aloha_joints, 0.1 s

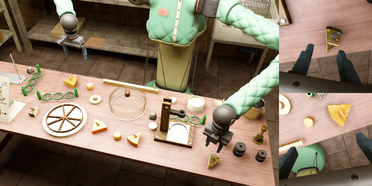R joints -29 123 17 124 107 -62 43, 607 -414 225, 0 0 -100, 0 -100 0, 110. L joints 95 54 -106 87 -87 78 -163, 857 429 119, 0 0 -100, 27 96 0, 44. Torso joints 576. Base. Camera 1603 360 1093, -67 -26 -69, -36 93 1
[1.657, 0.945, -1.845, 1.523, -1.514, 1.361, -2.852, 0.40, -0.503, 2.139, 0.304, 2.162, 1.862, -1.085, 0.749, 1.00, 0.576, 0.000, 0.000, 0.000]

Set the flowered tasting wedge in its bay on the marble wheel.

[1.653, 0.951, -1.839, 1.493, -1.510, 1.367, -2.939, 0.40, -0.503, 2.139, 0.304, 2.162, 1.862, -1.085, 0.749, 1.00, 0.576, 0.000, 0.000, 0.000]
